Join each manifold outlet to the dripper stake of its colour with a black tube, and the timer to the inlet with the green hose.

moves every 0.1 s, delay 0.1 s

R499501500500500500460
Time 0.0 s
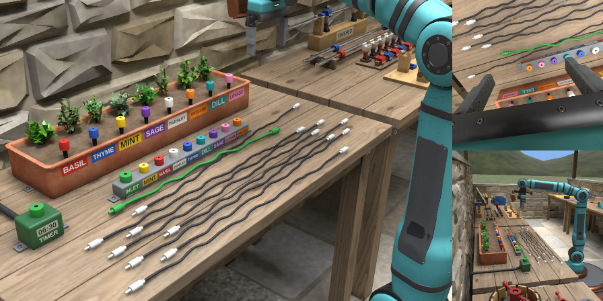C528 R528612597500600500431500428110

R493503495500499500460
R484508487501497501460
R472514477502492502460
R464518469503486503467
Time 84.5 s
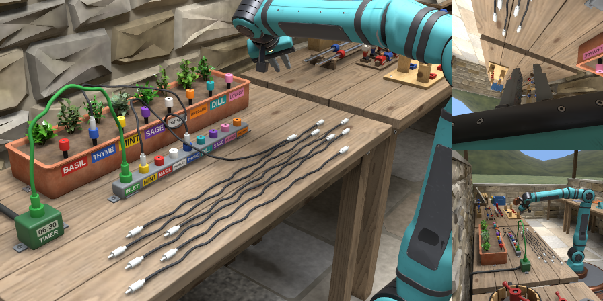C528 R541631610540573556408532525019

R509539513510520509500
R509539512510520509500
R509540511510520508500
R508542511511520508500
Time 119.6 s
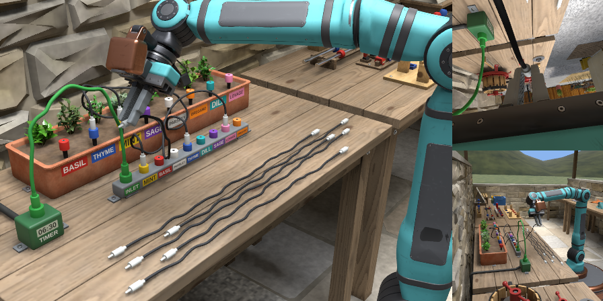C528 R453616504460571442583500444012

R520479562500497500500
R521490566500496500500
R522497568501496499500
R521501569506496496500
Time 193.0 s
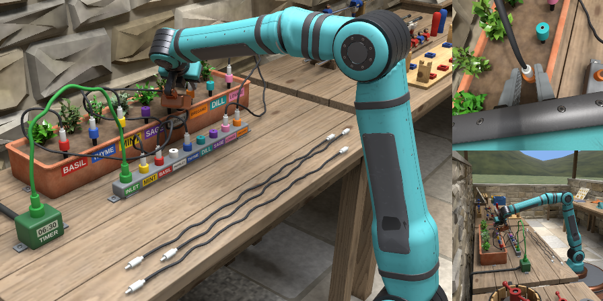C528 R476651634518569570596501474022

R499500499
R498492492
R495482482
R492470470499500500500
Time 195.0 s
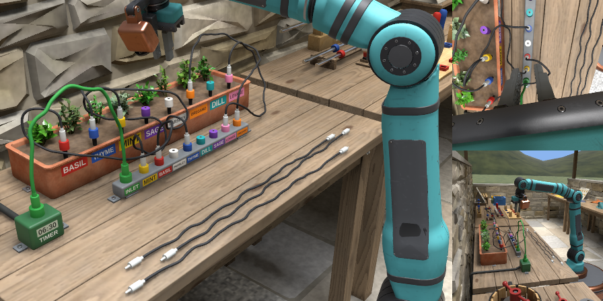C528 R465607556507599515590501457022

R491502429484505508500
R492502429484505508500
R492502429483504508500
R492502429483505508500
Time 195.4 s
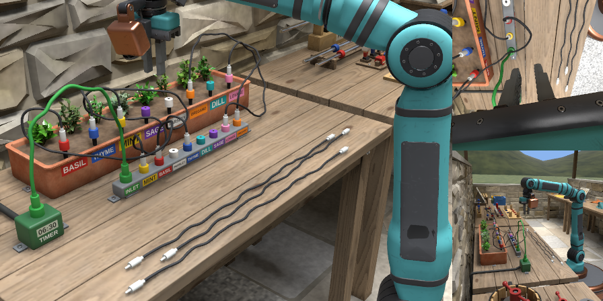C528 R462607532498600498588501452022

R492504429483505509500
R491509430484505509500
R492516432484505509500
R492525436485505509500
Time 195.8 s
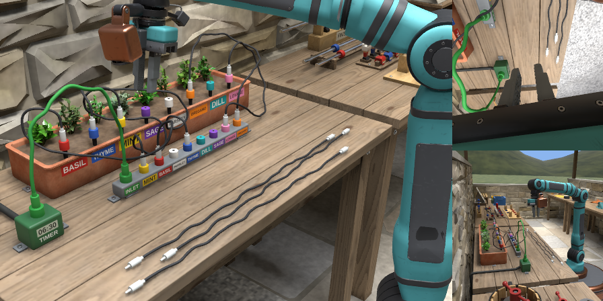C528 R460609508488597480585500448022

R493533440485505510500
R494543447485504510500
R495550454485504510500
R495557462485504510500
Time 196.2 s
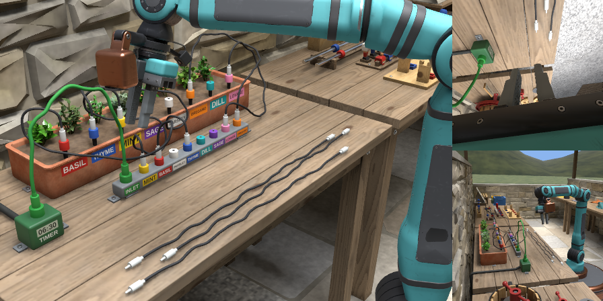C528 R458622488476591465582500443022

R496560469486505510500
R496562474486505510500
R497564477487505509500
R497565480488505509500
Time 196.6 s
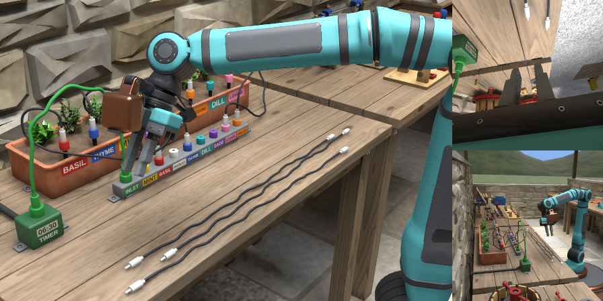C528 R456642478464581453579500439022

R498565483489504509500
R499562488491503507500
R499557492494502505500
R500547496
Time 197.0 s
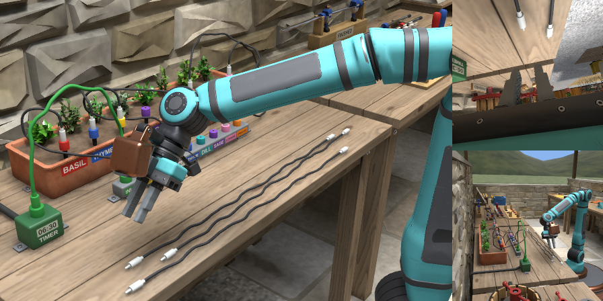C528 R456663473456572446577500436022

R500536499
R500521500
R500510501499500500500
hold
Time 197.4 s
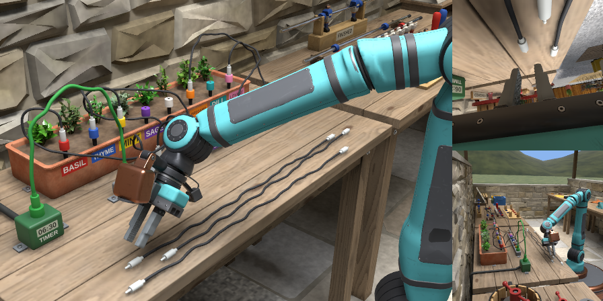C528 R456672472455571446577500436022

hold
hold
R499508501500501500500
R499516501
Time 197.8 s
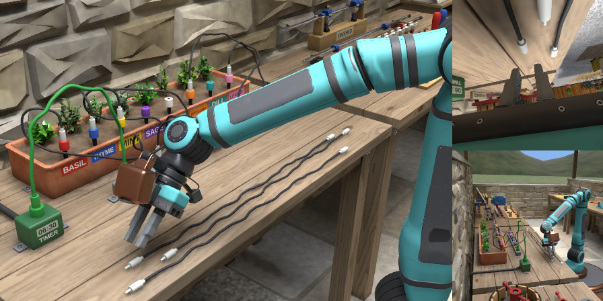C528 R456673472455570445577500436022

R500522501501501500500
R500522501
R500519501
R500517501
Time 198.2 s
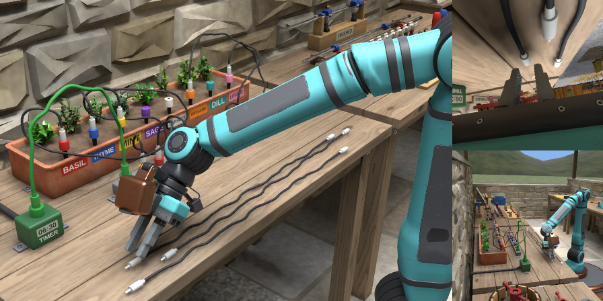C528 R456680472454571446576500435022

R500513501
R500509501
hold
hold
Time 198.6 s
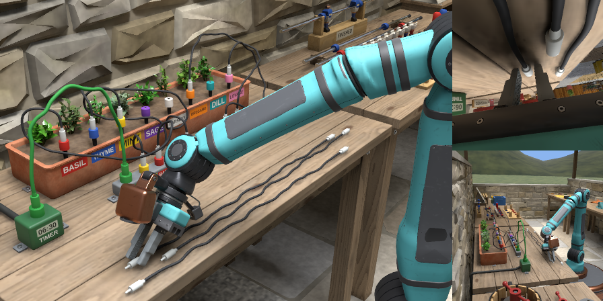C528 R456683472454571446576500435022

hold
R500500501500500500494
hold
hold
hold
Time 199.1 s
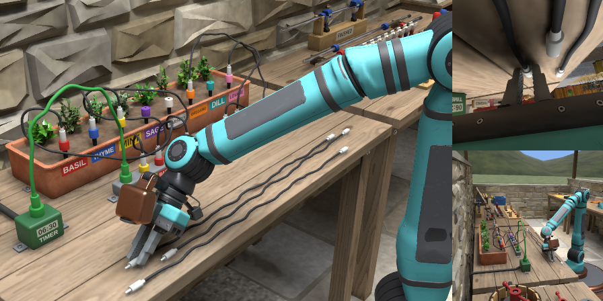C528 R456683472454571447576500435016

R499501501500500500484
hold
hold
hold
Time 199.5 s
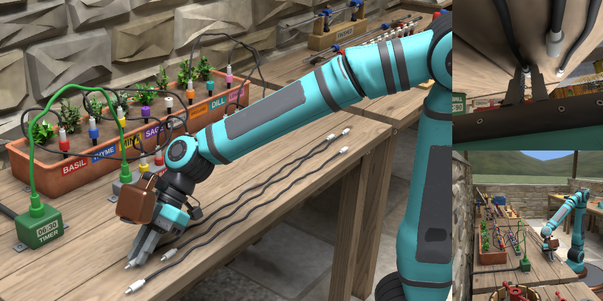C528 R456683472454571447576500435011

R500501501
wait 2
R500490501
R500477501
R500460501502498498500
R500450501504496496500
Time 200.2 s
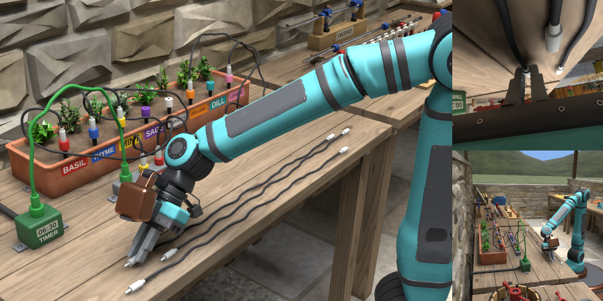C528 R456679472454571447576500435010

R499443501508493494500
R499438501511491492500
R499436501513489491500
R499436502514489490500
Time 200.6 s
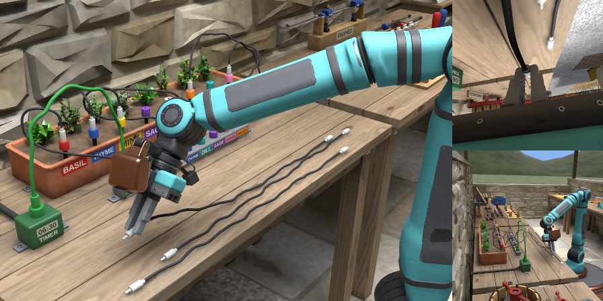C528 R456659472464579451581501442010

R499436503515489490500
R500436506515489491500
R501437513515488491500
R503439523516488492500
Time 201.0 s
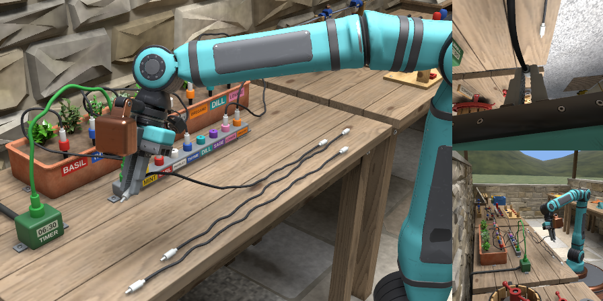C528 R456637473479590462588501453010

R504447538517488492500
R506457550517488493500
R508471561518487493500
R509482568518487494500
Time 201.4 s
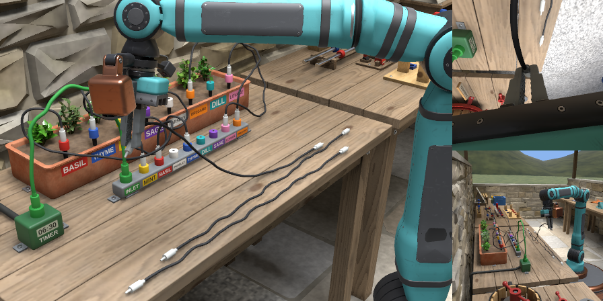C528 R458619485491597478594501466010

R509492571519487494500
R510497573519487495500
R510501574520487496500
R510502574520487497500
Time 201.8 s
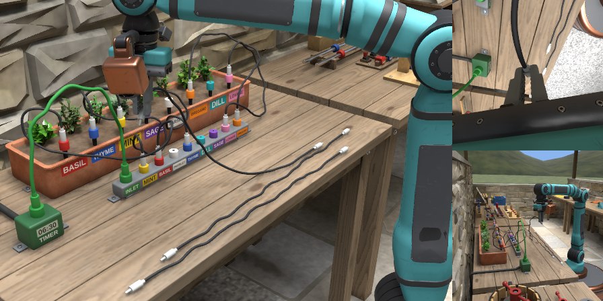C528 R461616509499600499598501481010

R510502575520487497500
R510502574520487498500
R510503574520487499500
R510504574521487500500
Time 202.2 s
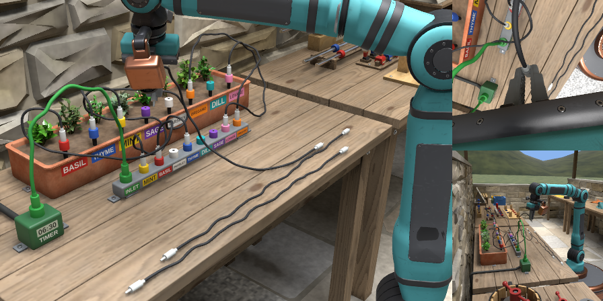C528 R464615533500598521600501496010

R509508572521487501500
R509514570520487501500
R509526564519487502500
R508537557519487503500
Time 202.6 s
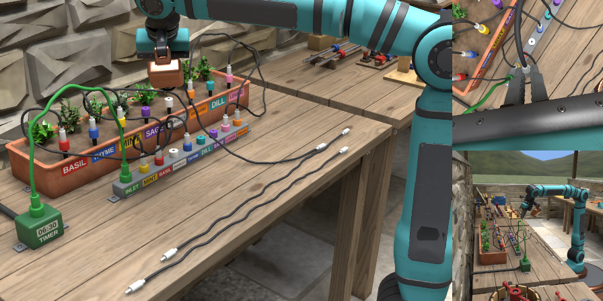C528 R468618557495590543599501511010

R506550544519487503500
R504558532518487504500
R502565518516488504500
R501567509514489504500
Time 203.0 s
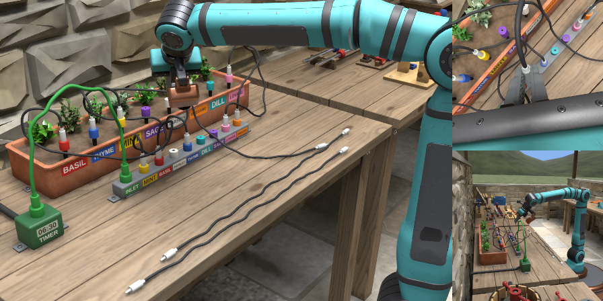C528 R470633572484578560597500525010

R500564503510492503500
R500559501
R500548500502498501500
R500536500
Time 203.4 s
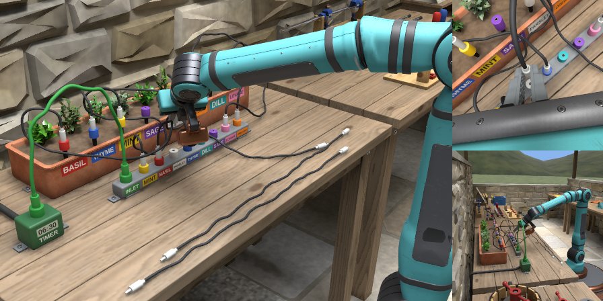C528 R470654573476570567594500533010

R500521500
R500511500
hold
hold
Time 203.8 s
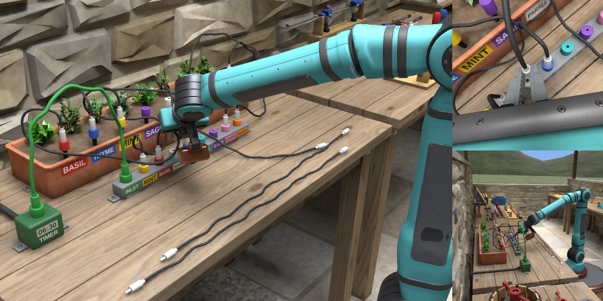C528 R470661573476570567594500534010

hold
R497504499
R494508496501500500500
R494511496
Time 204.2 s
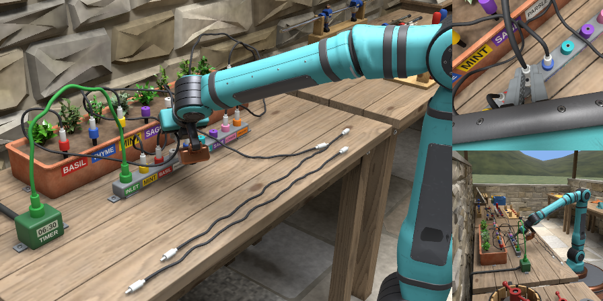C528 R470661573476570567594500534010

R495512497
R498510499
R499509500
R500508501
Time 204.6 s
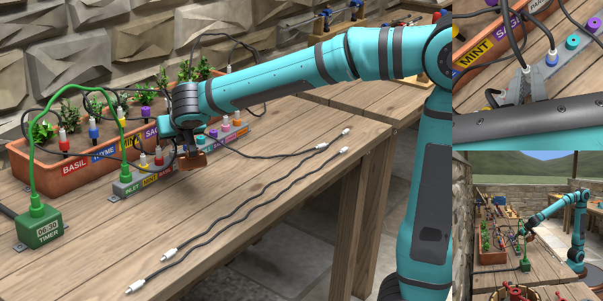C528 R468665571476570568594500534010

R499510502
R499512503499500499500
R499516503497500499500
R498519504496500498500
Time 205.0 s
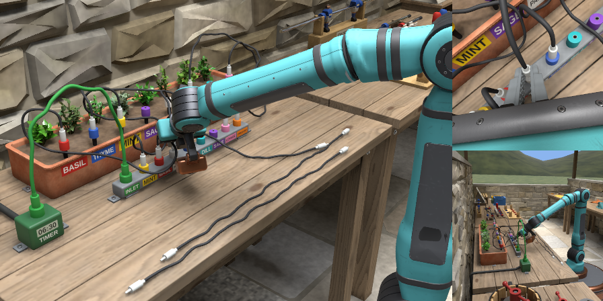C528 R468667571476570568594500534010

R498522505496500498500
R498524505496500498500
R498522505496500498500
R498523505
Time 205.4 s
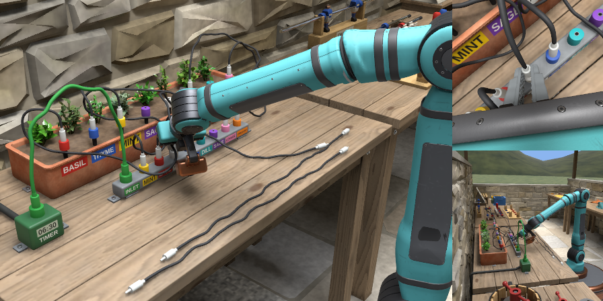C528 R468668571475570567594500534012

R498521505
R499512503498501499500
R499502501501501500500
R500499500502501500500
R500498500
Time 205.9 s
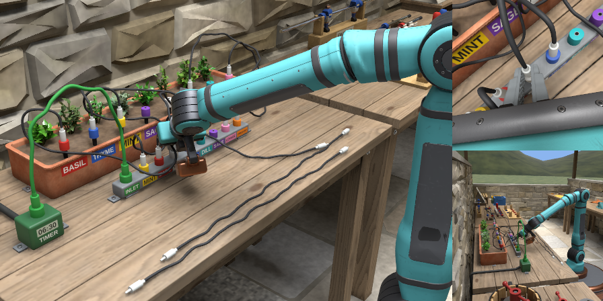C528 R468668571476570568594500534012

hold
hold
R500498501501500500510
hold
hold
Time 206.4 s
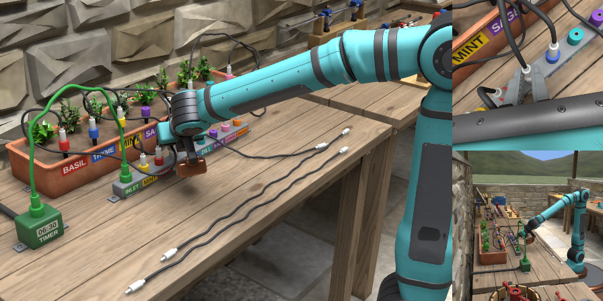C528 R468668571476569568594500534022

R499501501
R500500499
R503492491
R506481481
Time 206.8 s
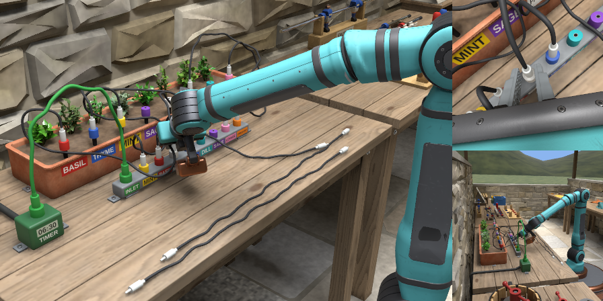C528 R469667570476569568594500534022

R510469470499502502500
R513462462498504505500
R514461460496509509500
R513463463495513513500
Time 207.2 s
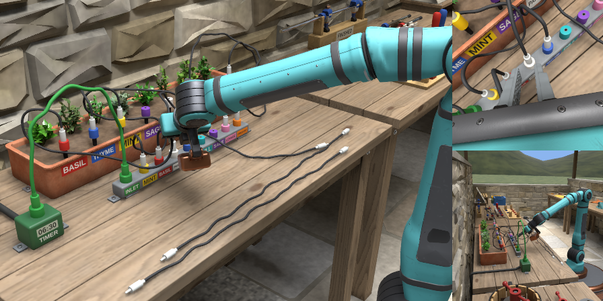C528 R473655559475569568595505530022

R511468469494516515500
R511470474494517517500
R510471477494517517500
R510471480494516516500
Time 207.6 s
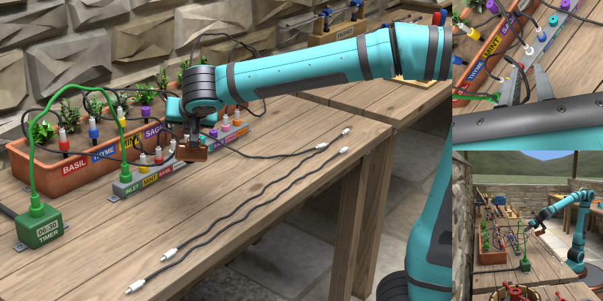C528 R477644548475569568596525510022

R506480487496511511500
R503490494
hold
hold
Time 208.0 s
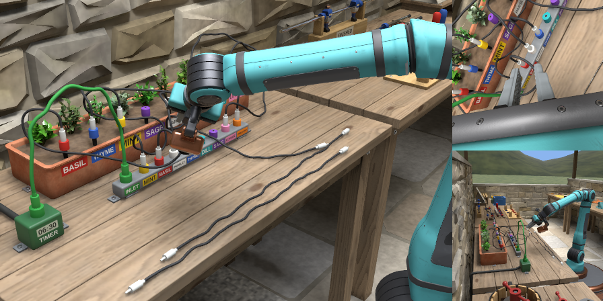C528 R478639545475569568594534500022

R504490496498506505497
R507478491496512511500
R511468489494516516500
R511465491494517517500
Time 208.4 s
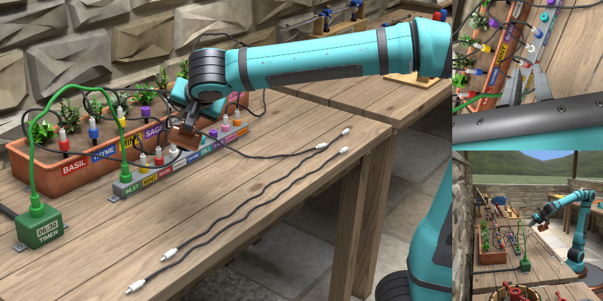C528 R480633542476569568590543488019

R511465496494517517500
R510465500494517517500
R511466504494517517500
R512466507494517517500
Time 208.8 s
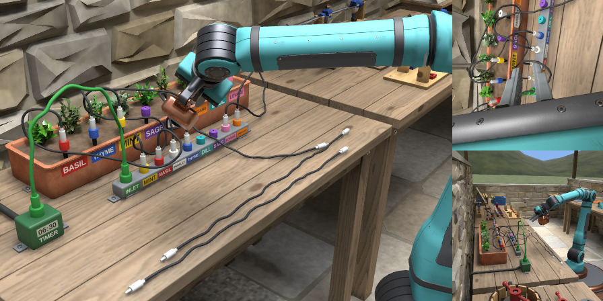C528 R484621541476569568575558468019

R515468510494517517500
R518470513494517516500
R521475517494517516500
R523478518495517516500
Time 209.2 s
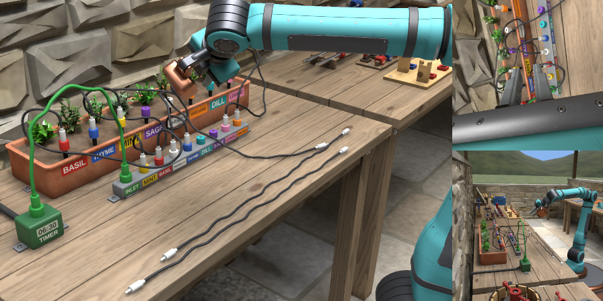C528 R490610545476569568554568450019

R526483520495517517500
R528486520495517517500
R529489522494517517500
R529492522494517517500
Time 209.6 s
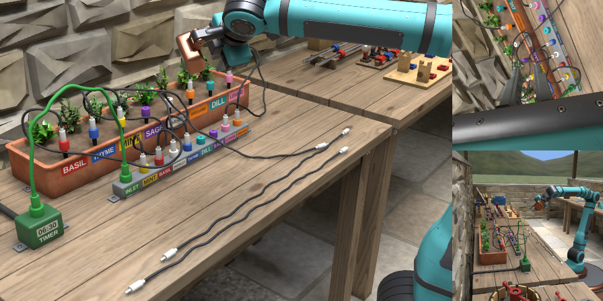C528 R500604552476569568528572437019

R529495522494518516500
R529497522494518515500
R529498521494520512500
R528499522494521510500
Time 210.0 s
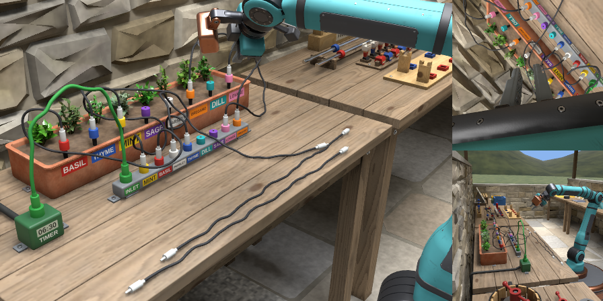C528 R510603559477570568500570429019

R528500521494522509500
R528500522494522508500
R528500521495522508500
R527500522495523508500
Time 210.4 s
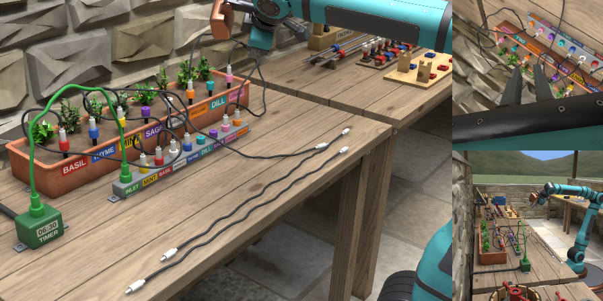C528 R520602566488573567474563427019

R527500522496523508500
R527500522496523508500
R528500522497523507500
R528500522498524507500
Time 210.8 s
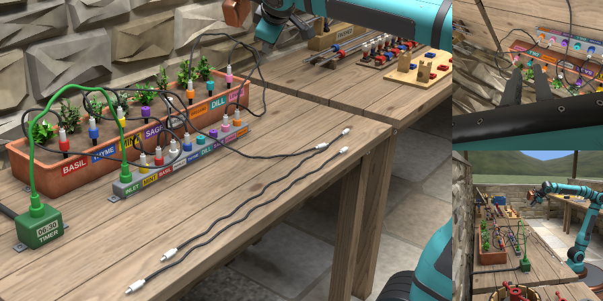C528 R529602573498576565449556434019

R528502523499524507500
R528503523499524507500
R528506522500523507500
R527508522500523507500
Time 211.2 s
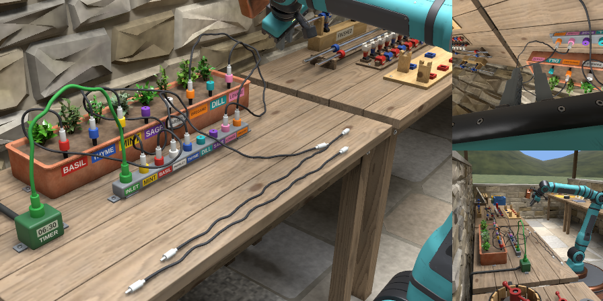C528 R539603581510577563428549451019

R526512522501524507500
R526515522502524506500
R525518521502524506500
R524520519503524506500
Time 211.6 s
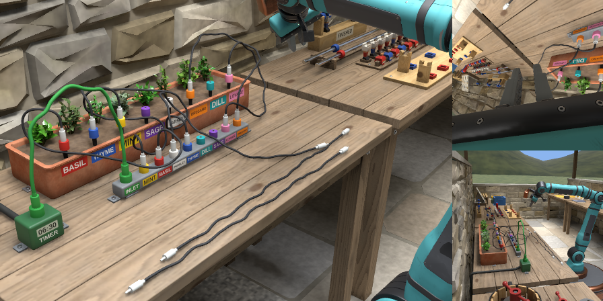C528 R548607588521577560414543474019

R521524518503524506500
R519527517504524505500
R517529515505523505500
R516530514505523505500
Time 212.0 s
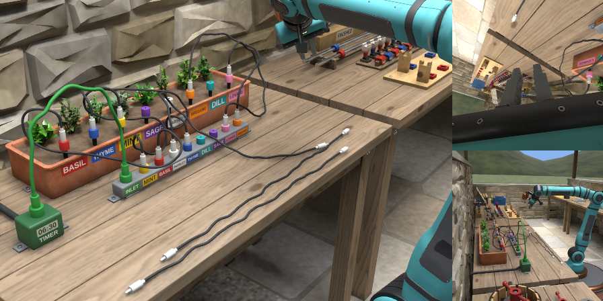C528 R555616594532577556407537501019

R514532512506523505500
R512533512506523504500
R511534510507523504500
R510534509507523504500
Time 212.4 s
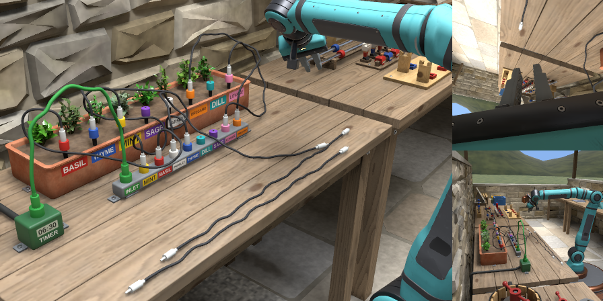C528 R560627598542575551409531529019

R509535508508523504500
R508535508508523503500
R508535508509523503500
R508535508509523502500
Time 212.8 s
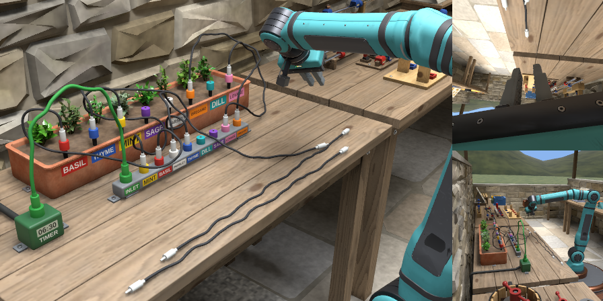C528 R563639600551573545420523555019

R509535508510522502500
R509536507510522502500
R508537507511521503500
R507540506512521503500
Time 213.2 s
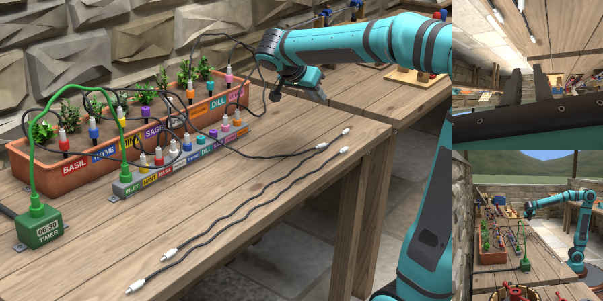C528 R567650603561569539437512576019

R506546505511517503500
R505550504509513503500
R503547503506508503500
R501537501
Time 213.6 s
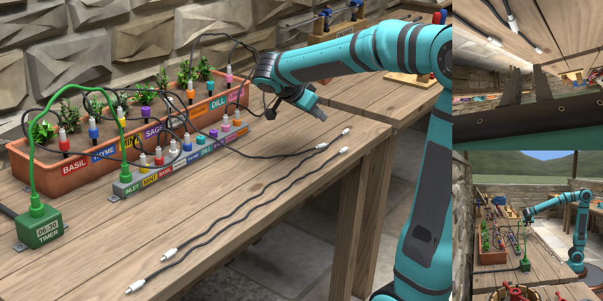C528 R569666604565567536451501587019

R500523501
R499511500
hold
hold
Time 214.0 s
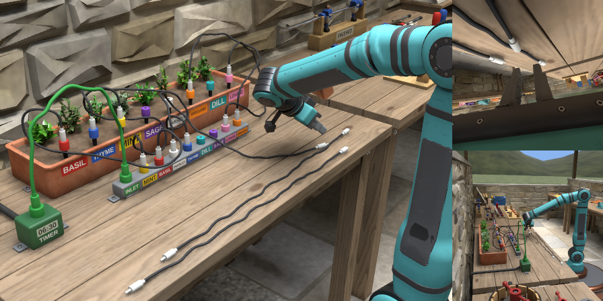C528 R569672604564567536452499588019

hold
R501508498499499500500
R502516495
R503522493499498499500
R502522494
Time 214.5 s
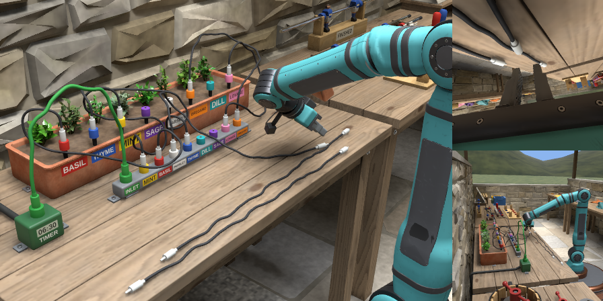C528 R569675603564568536451500587019

R501517497
R500512499
R497507504
R495505507
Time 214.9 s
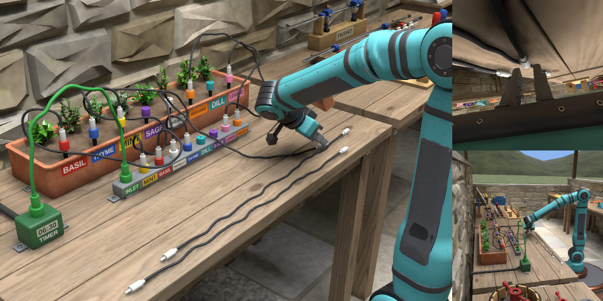C528 R570680602564567537450501587019

R494504509
R494504509
R496506507
R497508504
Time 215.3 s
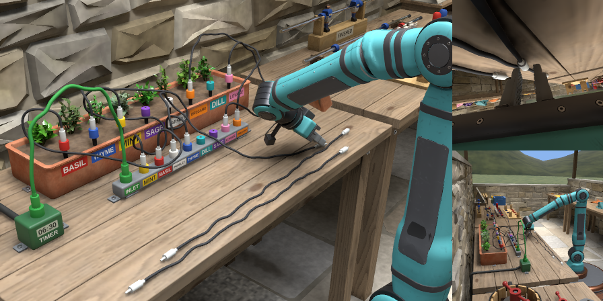C528 R568681604565567536450501587020

R499509502
R499510502500499501496
hold
hold
